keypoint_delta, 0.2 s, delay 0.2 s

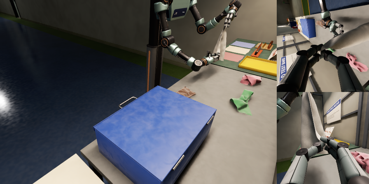R 657 454 1303, 84 -22 50, 51 0 -86, 0, tips 0 -1 144, 12 1 145, -12 3 147. L 706 242 1375, -44 58 -68, 43 80 41, 0, tips 0 -1 143, 12 -5 148, -12 1 145. Base. Camera 1458, 0 54 84, 100 0 0

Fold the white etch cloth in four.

R485468480497530511498529512t500527481i500478487m500474484 L509501508490501508499501502t500476483i500526484m500520487 B500500500
